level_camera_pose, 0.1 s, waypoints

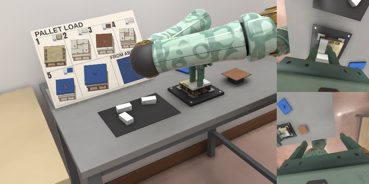R 506 193 1121, 0 100 0, 88 0 47, 110. L 163 474 912, 0 100 0, -46 0 89, 33. Camera 539, -4 48 88, 100 9 0
R626548530500600500588500547110 L541619478500600500454500589033

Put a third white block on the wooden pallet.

L538614478500600500455500589044
